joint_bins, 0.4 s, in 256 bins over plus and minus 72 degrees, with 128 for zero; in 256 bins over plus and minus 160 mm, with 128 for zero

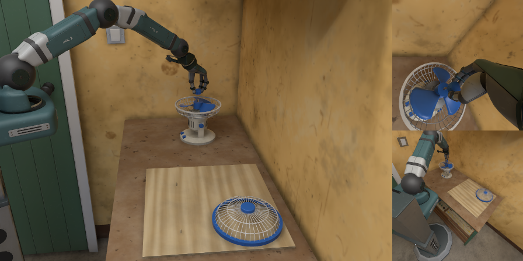R joints -9 58 65 21 0, 787 127 242, -1 0 -100, 99 15 -1, 22, tips 15 28 124, 24 65 125, 6 65 125. Torso joints 778. Base. Camera -33 -1189 777, 47 77 -43, 85 -52 1

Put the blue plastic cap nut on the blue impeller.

127 132 124 128 128 18 127 124 129 128 129 129 128 129 128 128 128 128 128
